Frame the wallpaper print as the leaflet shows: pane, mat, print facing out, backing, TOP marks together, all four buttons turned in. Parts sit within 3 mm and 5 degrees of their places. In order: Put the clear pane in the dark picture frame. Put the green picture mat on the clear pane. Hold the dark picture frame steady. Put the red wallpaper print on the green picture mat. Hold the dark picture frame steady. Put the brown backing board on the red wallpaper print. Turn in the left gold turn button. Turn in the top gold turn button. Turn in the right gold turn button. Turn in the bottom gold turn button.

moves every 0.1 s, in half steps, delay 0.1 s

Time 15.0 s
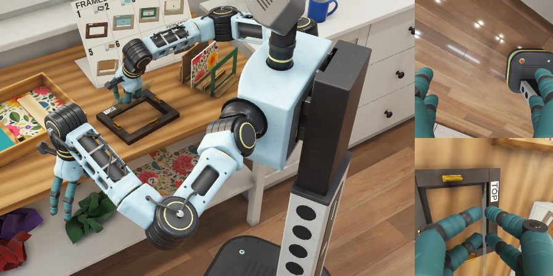C543 R444817635473592529438460567006t519489630i519511630m481511630r481489630e521766664 L432776496500600500544500590112t519566631i519434631m481434631r481566631e489754457

R528550473t500487501i500514501m500513501r500486501
R526552474i500508500r500492500
R524550478
R520546483
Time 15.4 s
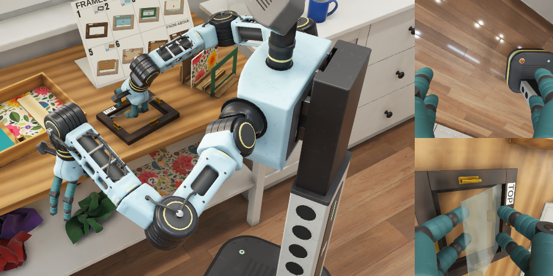C543 R448826631471591531438458566032t519476631i519524631m481523631r481476631e522770664 L432776496500600500544500590112t519566631i519434631m481434631r481566631e489754457

R517540485e501512494
R517536485
R515526486
R517516485
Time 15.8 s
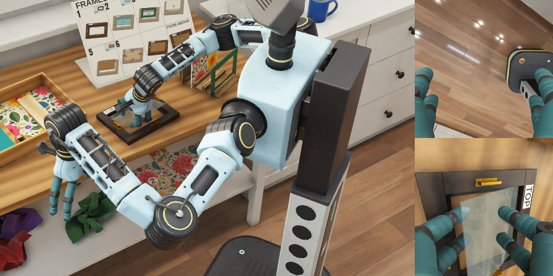C543 R450831629471591531438458566032t519476631i519524631m481523631r481476631e522772663 L432776496500600500544500590112t519566631i519434631m481434631r481566631e489754457

R517506485
R517502485
R518500487
R516500488
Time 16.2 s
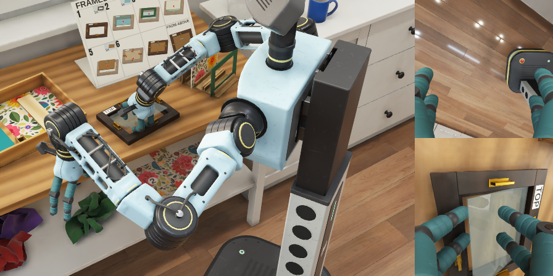C543 R452833626471591531438458566032t519476631i519524631m481523631r481476631e523773663 L432776496500600500544500590112t519566631i519434631m481434631r481566631e489754457

hold
hold
hold
hold
R506476501
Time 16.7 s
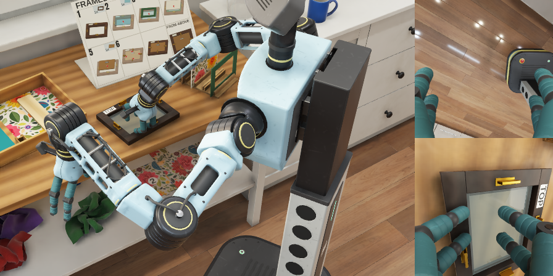C543 R453833625471591531438458566032t519476631i519524631m481523631r481476631e523774662 L432776496500600500544500590112t519566631i519434631m481434631r481566631e489754457

R511452507499498498500
R538436526495496496500
R565436547493494493500
R589442567490492488500e573470582
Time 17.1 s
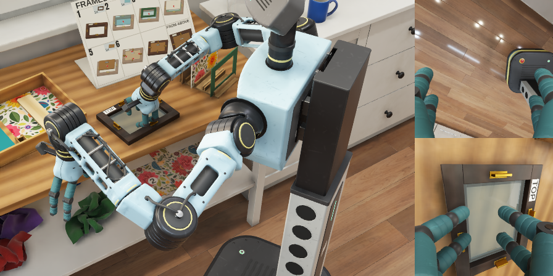C543 R456826627472591529437459566032t519476631i519524631m481523631r481476631e524772665 L432776496500600500544500590112t519566631i519434631m481434631r481566631e489754457

R601450578489492486500e589468586
R608454581488490484500
R610456582488490484500
R610456582487490482500
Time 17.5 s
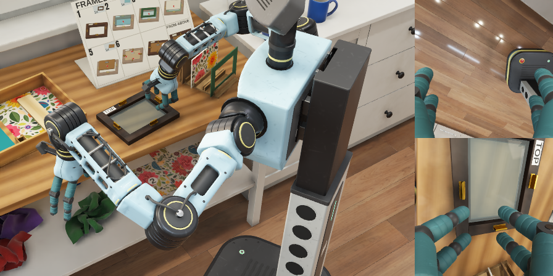C543 R474817640477595521430469564032t519476631i519524631m481524631r481476631e542766682 L432776496500600500544500590112t519566631i519434631m481434631r481566631e489753457

R610456582487490482500
R610456582488490481500
R610456582488490481500
R610458582487490482500
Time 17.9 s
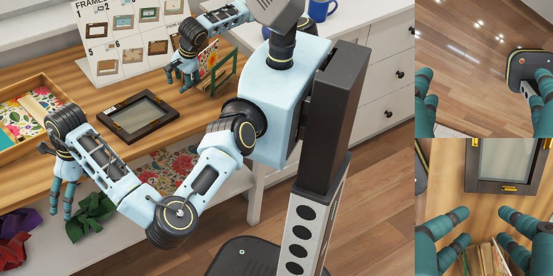C543 R491810653485598513424480562032t519476631i519524631m481524631r481476631e562760690 L432776496500600500544500590112t519566631i519434631m481434631r481566631e489753457

R610460582487490482500
R607464584487490482500
R601472586487490482500
R588484584488492484500
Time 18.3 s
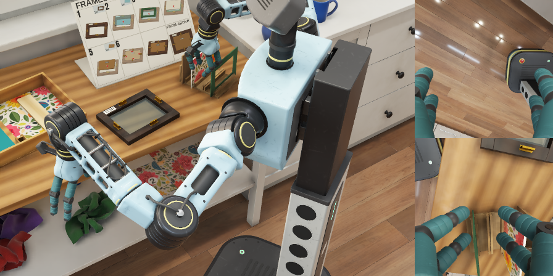C543 R506805665492599506420490559032t519476631i519524631m481524631r481476631e579755691 L432776496500600500544500590112t519566631i519434631m481434631r481566631e489753457

R573494579489492486500
R549500556493494488500
hold
hold
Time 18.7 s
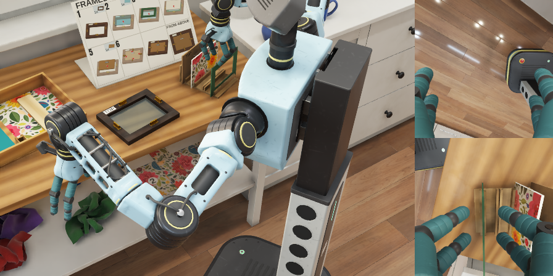C543 R517804676499600500417499556032t519476631i519524631m481524631r481476631e593751689 L432776496500600500544500590112t519566631i519434631m481434631r481566631e489753457

hold
R503498501500500500500
hold
hold
R501520502t500505500i500496500m500494500r500504500
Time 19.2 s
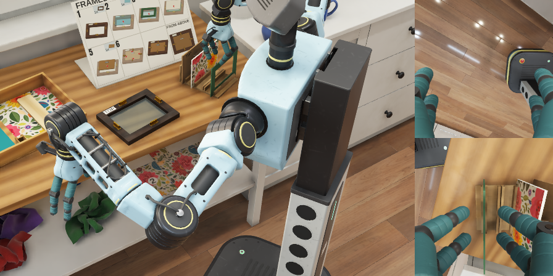C543 R518804677500600500417500555032t519476631i519524631m481524631r481476631e593750689 L432776496500600500544500590112t519566631i519434631m481434631r481566631e489753457

R501538502
R503544501t500505500i500496500
R502538499t500505500i500496501m500494500r500504501
R502524499t500505500i500496501m500494500r500504501
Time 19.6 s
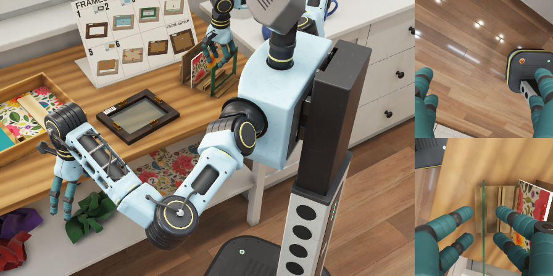C543 R518808677500600500417500555024t519481631i519521631m481519631r481479631e593751689 L432776496500600500544500590112t519566631i519434631m481434631r481566631e489753457

R502514499t500505500i500496500m500494500r500504500
Rt500505500i500494500m500494500r500505500
Rt500505500i500494500m500494500r500506500
Rt500505500i500494500m500494500
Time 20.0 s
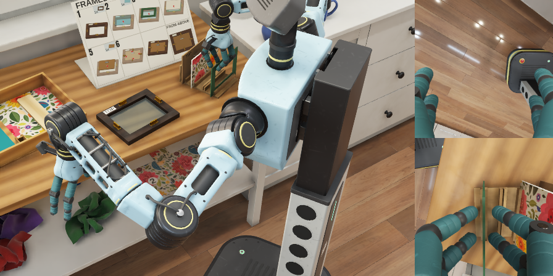C543 R518812677500600500417500555014t519487631i519516631m481512631r481483631e593751689 L432776496500600500544500590112t519566631i519434631m481434631r481566631e489753457

R503500501t500505500i500494500m500494500r500505500
Rt500505500i500494500m500495500r500506500
Rt500501500i500494500m500499500r500506500
Ri500495500r500506500
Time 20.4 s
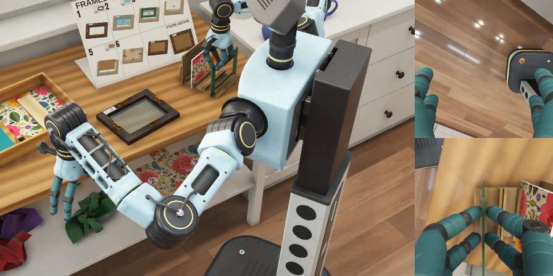C543 R518812677500600500417500555002t519491632i519509631m481507632r481489631e593751689 L432776496500600500544500590112t519566631i519434631m481434631r481566631e489753457

Rt500505498i500495498m500493497r500505498
Rt500511495i500486493m500483492r500514493
R502496499t500517491i500477486m500474485r500522486
R502474499t500518490i500475484m500473483r500524485
R502444499t500517491i500476485
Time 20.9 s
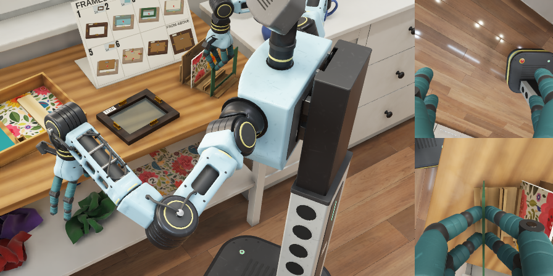C543 R518811677500600500417500555000t519493631i519507631m481506632r481493631e593751689 L432776496500600500544500590112t519566631i519434631m481434631r481566631e489753457

R499414494500502500500
R491398482501502502500m500474484
R468406456504504502500
R445428431506506506500e416502520
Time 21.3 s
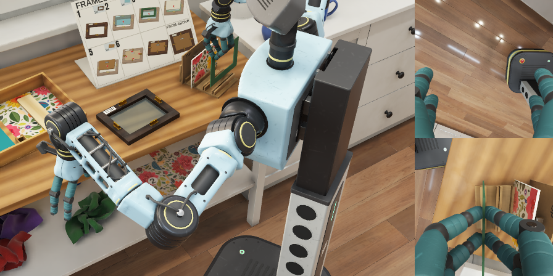C543 R517798675499600500417499556000t519493631i519506631m481506631r481493631e593750689 L432776496500600500544500590112t519566631i519434631m481434631r481566631e489753457

R419456416507510507500
R401480413508510509500
R389500421508510509500
R384514428506510510500
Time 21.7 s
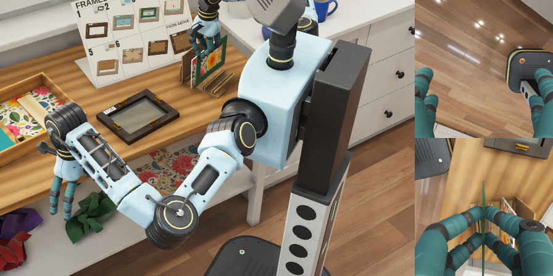C543 R503791663495600505420494560000t519493631i519506631m481506631r481493631e577751692 L432776496500600500544500590112t519566631i519434631m481434631r481566631e489753457

R380520433506510510500
R378524437506510510500
R378526437507510512500
R376526438507510512500
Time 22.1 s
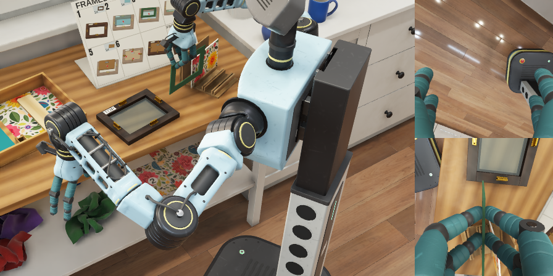C543 R484795653492599509424488564000t519494631i519506631m481506631r481493631e554755689 L432776496500600500544500590112t519566631i519434631m481434631r481566631e489754457

R377526440507510512500
R377526440507508512500e392504433
R380528441508508514500e400500428
R384532443508508514500
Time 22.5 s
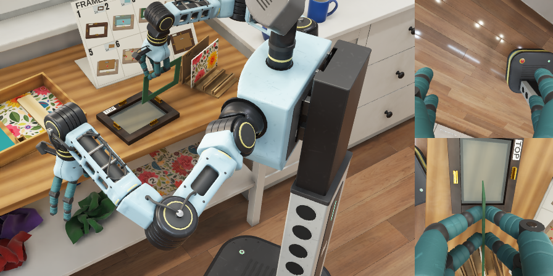C543 R464799643488598513428482568000t519494631i519506631m481506631r481493631e535757680 L432776496500600500544500590112t519566631i519434631m481434631r481566631e489754457

R398538450507508512500
R419544461506508510500
R450536477505506508500
hold
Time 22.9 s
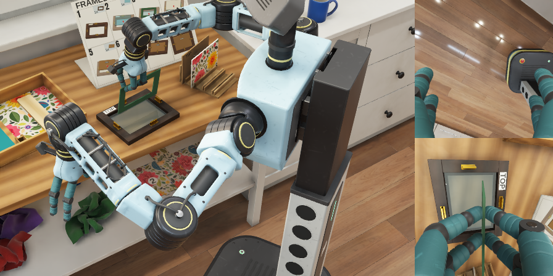C543 R447806635484597518433476570000t519494631i519506631m481506631r481493631e520758666 L432776496500600500544500590112t519566631i519434631m481434631r481566631e489754457

hold
hold
hold
hold
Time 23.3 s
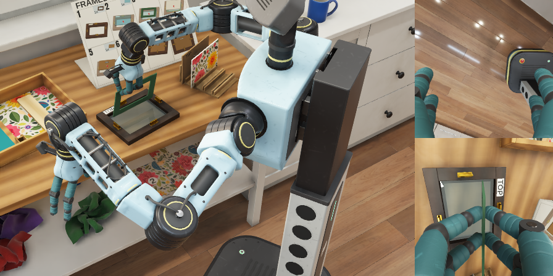C543 R445807634482597519434474570000t519494631i519506631m481506631r481493631e520758665 L432776496500600500544500590112t519566631i519434631m481434631r481566631e489754457

R490506511506498501500
R478512521511498498500
R474518523511498498500
R478520518508500497500
R486518511t500516492i500475484r500524485
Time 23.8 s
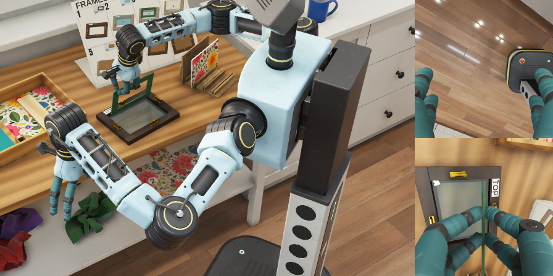C543 R442809637483596523433472569000t519494631i519506631m481506631r481493631e518758662 L432776496500600500544500590112t519566631i519434631m481434631r481566631e489754457

R491514508
R495508503
R496506505
R500508507498498504500
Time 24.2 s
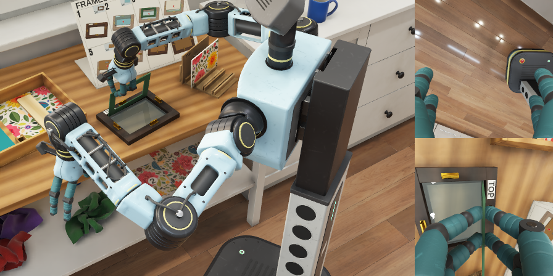C543 R440811638484596524433471569000t519493631i519506631m481506631r481493631e517759661 L432776496500600500544500590112t519566631i519434631m481434631r481566631e489754457

R505514511494498506500
R506512510494498506500
hold
hold
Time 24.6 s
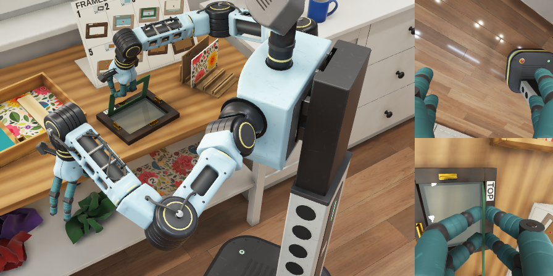C543 R440813639481596522433471568000t519493631i519506631m481506631r481493631e518760663 L432776496500600500544500590112t519566631i519434631m481434631r481566631e489754457

hold
hold
R509508492506500506500t500508496i500487493m500486493r500513493
R518514484510500512500t500501500i500501500m500500501r500500501
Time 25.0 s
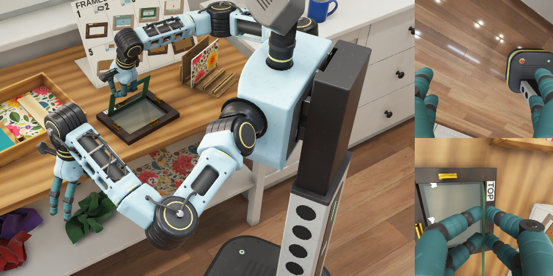C543 R440813639481596522433471569000t519493631i519506631m481506631r481493631e519761663 L432776496500600500544500590112t519566631i519434631m481434631r481566631e489753457

R526522477514502515500t500498500i500502500m500502500r500498500
R528528473514502515500t500496500i500504500m500504500r500496500
R528538473510502512500t500489500i500510500m500512499r500490500
R530542472t500481499i500517499m500519498r500483499e506518501
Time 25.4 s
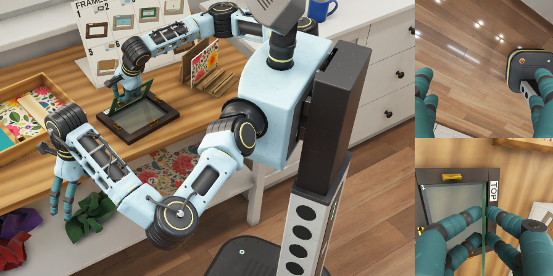C543 R443816636474593528436462567002t519491631i519509631m481508632r481490631e520762665 L432776496500600500544500590112t519566631i519434631m481434631r481566631e489753457

R530548472503500505500t500486500i500514500m500515499r500487500e503518498
R527550476t500493500i500508500m500508500
R524550478r500498500
R520548483
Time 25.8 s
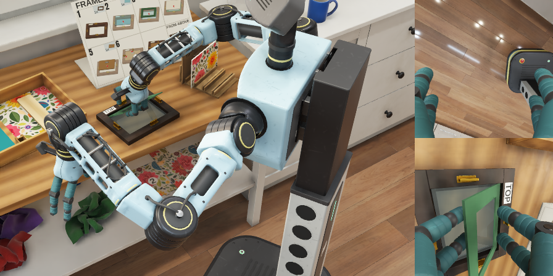C543 R448824632471591531438458566033t519475631i519524631m481524631r481476631e521766665 L432776496500600500544500590112t519566631i519434631m481434631r481566631e489754457

R517542485
R516538488
R516528488
R518520487
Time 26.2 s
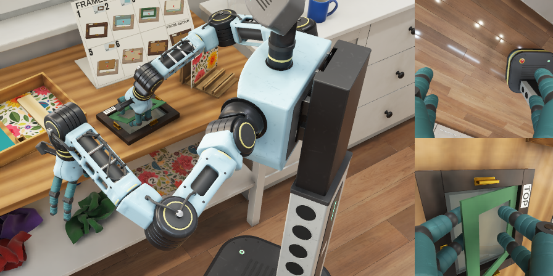C543 R450830629471591531438458566032t519476631i519524631m481524631r481476631e522769664 L432776496500600500544500590112t519566631i519434631m481434631r481566631e489754457

R517510485
R515504486
R515500486
R516500488
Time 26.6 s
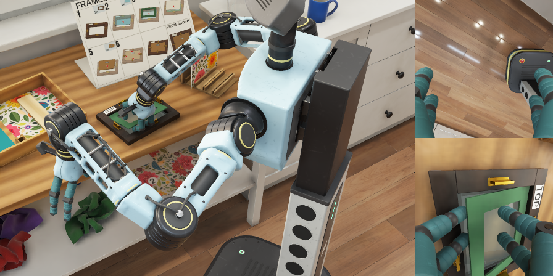C543 R452833627471591531438458566032t519476631i519524631m481524631r481476631e522771663 L432776496500600500544500590112t519566631i519434631m481434631r481566631e489754457

R512500490
hold
Rt500499501
Rr500498501
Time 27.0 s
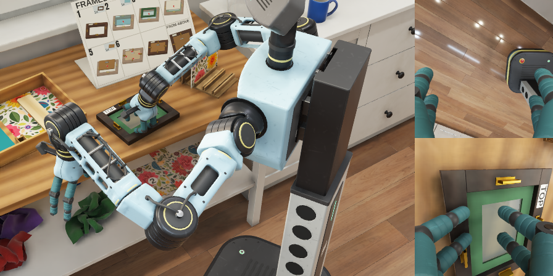C543 R454833625471591531438458566031t519477631i519524631m481524631r481477631e522771663 L432776496500600500544500590112t519566631i519434631m481434631r481566631e489754457

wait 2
R504478502
R508456509499500498500t500498500r500498500e501476513
R526438533497498495500t500499500r500499500e520466539
R544436560493494493500e544464562
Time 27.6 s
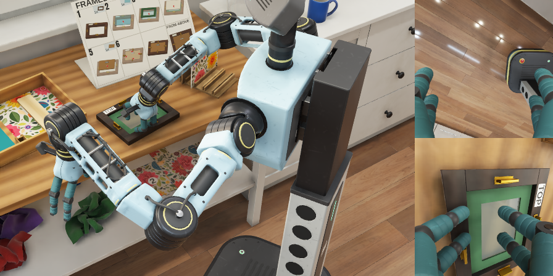C543 R454830625471591530437458566032t519476631i519524631m481524631r481476632e522770664 L432776496500600500544500590112t519566631i519434631m481434631r481566631e489754457

R563442581490492488500t500501500r500501500e568466578
R574448595489492486500
R578452602488492484500
R579454604488490484500
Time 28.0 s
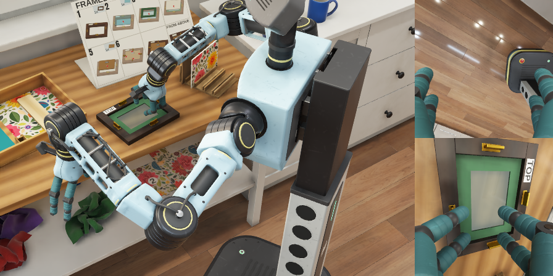C543 R464820638475594524432465565032t519476631i519524631m481524631r481476631e535763678 L432776496500600500544500590112t519566631i519434631m481434631r481566631e489753457

R579454604487490482500
R581454603487490482500
R582454604487490482500
R580454605488490484500e601468533
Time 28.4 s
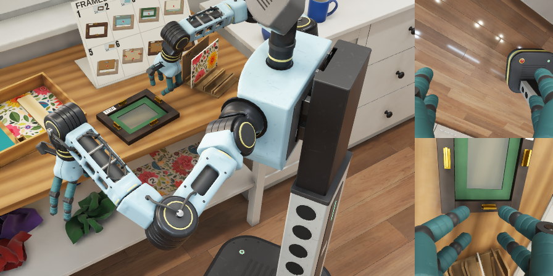C543 R476813654483597516426476563032t519476631i519524631m481524631r481476631e552759688 L432776496500600500544500590112t519566631i519434631m481434631r481566631e489754457

R580456605488490484500e596466525
R579458604488490484500
R579464604487490482500
R575472601487490482500
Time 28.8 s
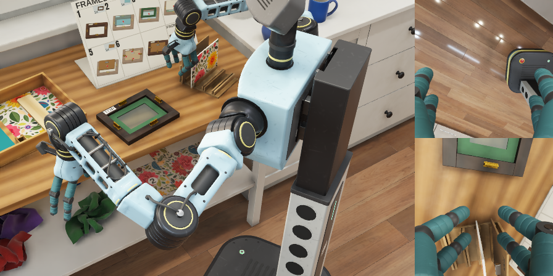C543 R487807669489599510422485561032t519476631i519524631m481524631r481476631e565755691 L432776496500600500544500590112t519566631i519434631m481434631r481566631e489753457

R571484595487492482500
R561494582489492486500
R543500558
hold
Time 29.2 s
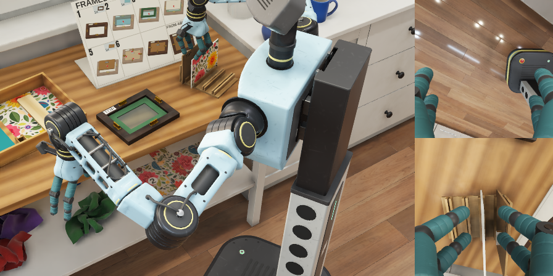C543 R498804684498600502418497557032t519476631i519524631m481524631r481476631e576753692 L432776496500600500544500590112t519566631i519434631m481434631r481566631e489753457

R510500512498500497500
R505498504499500498500
hold
hold
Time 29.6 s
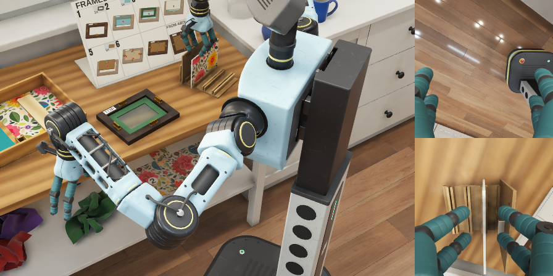C543 R501804688500600500417500556032t519476631i519524631m481524631r481476631e578752692 L432776496500600500544500590112t519566631i519434631m481434631r481566631e489753457

hold
R502520499t500506500i500495500m500494500r500506500
R500540500
R500546500t500506500i500495500m500494500r500506500
R502538499t500506500i500495500m500494500r500506500
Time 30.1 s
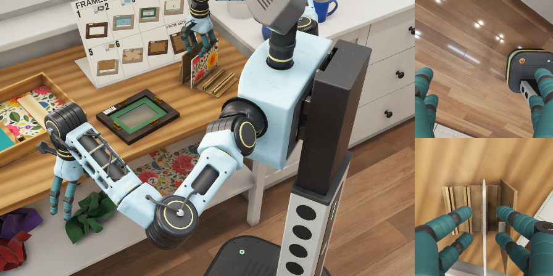C543 R501806688500600500417500556025t519480631i519521631m481521631r481480631e578753692 L432776496500600500544500590112t519566631i519434631m481434631r481566631e489753457

R502526499t500506500i500495500m500494500r500506500
Rt500506500i500495500m500494500r500506500
R503508501t500506500i500495500m500494500r500506500
Rt500506500i500495500m500494500r500506500
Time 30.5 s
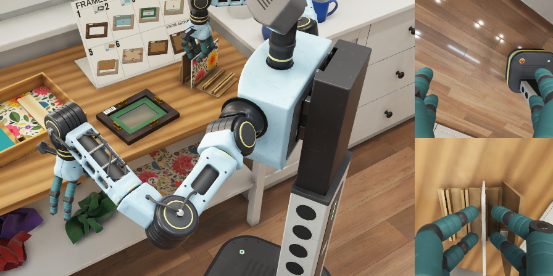C543 R501812688500600500417500556011t519488631i519515631m481514631r481487631e577754691 L432776496500600500544500590112t519566631i519434631m481434631r481566631e489753457

Rt500506500i500495500m500494500r500506500
Rt500505500i500495500m500494500r500506500
Rt500501500i500495500m500499500r500505500
Rt500503499i500498500m500497499r500502499
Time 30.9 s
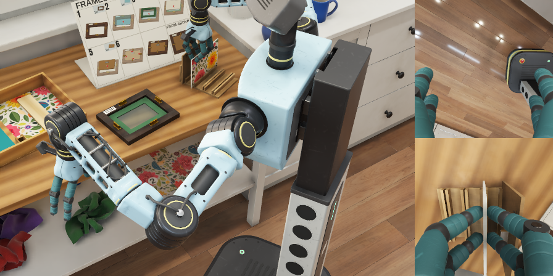C543 R501812688500600500417500556002t519493632i519511631m481510632r481492632e578754691 L432776496500600500544500590112t519566631i519434631m481434631r481566631e489753457

Rt500509496i500490495m500487494r500511494
Rt500515492i500481489m500478488r500520488
Rt500518490i500475485m500472484r500525485
R502494499m500473484
R502474499
R501448497
R499422494
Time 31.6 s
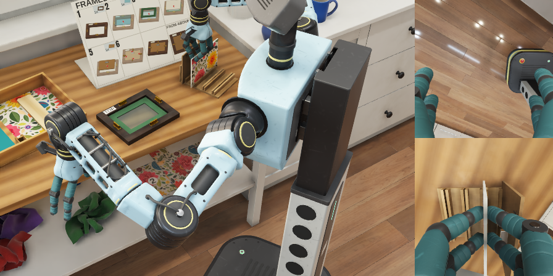C543 R501811688500600500417500556000t519495631i519509631m481509631r481494631e578754691 L432776496500600500544500590112t519566631i519434631m481434631r481566631e489753457

R492406484
R475412459e457476503
R455428432e436482500
R441448410
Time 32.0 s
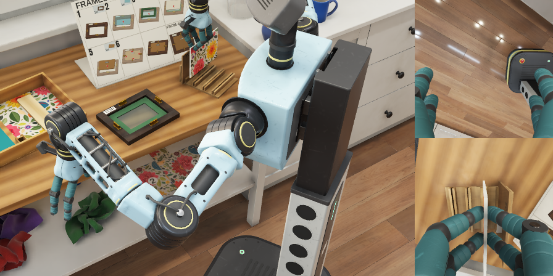C543 R498796684500600500417500556000t519495631i519509631m481508631r481494631e573751692 L432776496500600500544500590112t519566631i519434631m481434631r481566631e489753457

R432466396
R426480393503502501500
R420492395505504504500
R413504403505508508500
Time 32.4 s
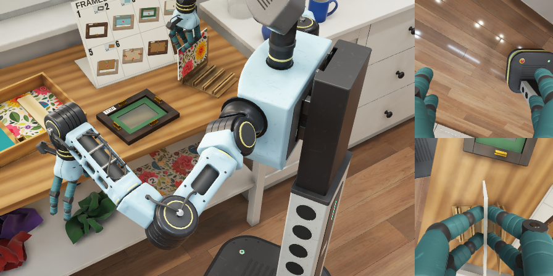C543 R489791670500600500417500556000t519495631i519509631m481508631r481494631e561750691 L432776496500600500544500590112t519566631i519434631m481434631r481566631e489753457

R409518411507510512500e401500466
R404526418510514515500
R402532422512516516500
R402534422513516518500
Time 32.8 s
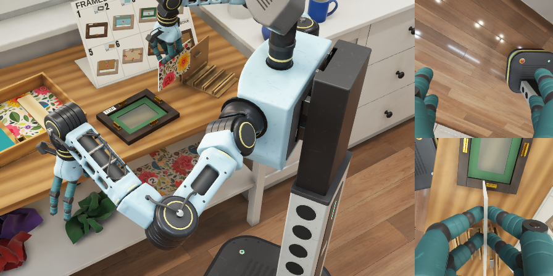C543 R472794654495600506421493561000t519495631i519509631m481508631r481494631e541751683 L432776496500600500544500590112t519566631i519434631m481434631r481566631e489754457

R402536422513516518500
R403538424512516519500
R408542428511514517500
R421546438510512515500
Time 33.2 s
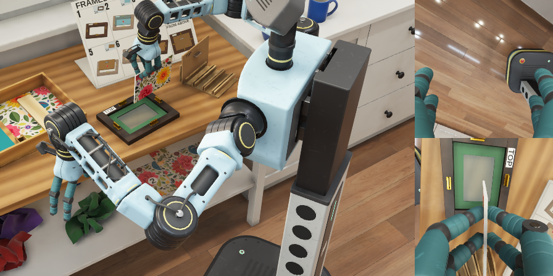C543 R456800642488598513428482567000t519495631i519509631m481508631r481494631e526753673 L432776496500600500544500590112t519566631i519434631m481434631r481566631e489754457

R440546453508510514500
R463534471506508510500
R483520487
hold
